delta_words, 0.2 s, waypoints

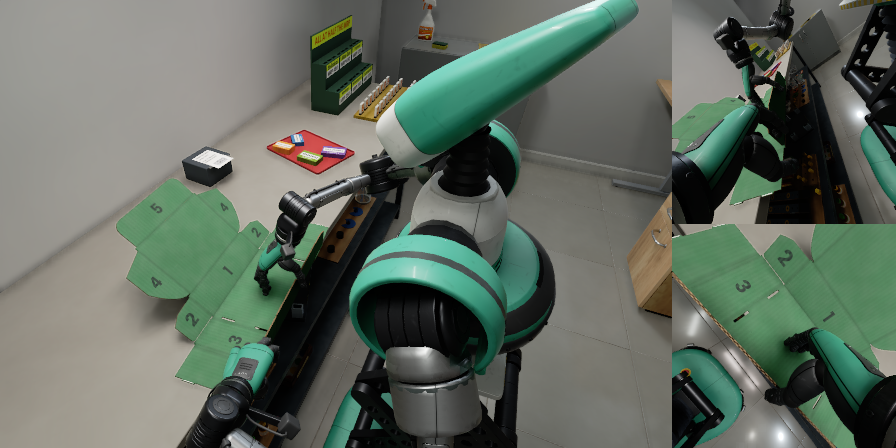R -100 709 631, 34 94 -3, -94 34 3, 81, tips 18 7 125, 21 104 125, 4 101 126, -12 107 121, -28 104 102. L -114 702 398, 5 94 35, -17 35 -92, 45, tips 15 -17 124, 21 -76 126, 4 -77 126, -9 -28 92, -19 -31 90. Base. Camera 1594, 2 63 77, 100 -3 0

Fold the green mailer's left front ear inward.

R down 10 away 1 tipright 2 open 6t499502500i500503499m500517498l500500500 L left 8 down 1 away 23 tipaway 0 close 1t499500501i500500500m500500500r501504490l504503493 B500500500
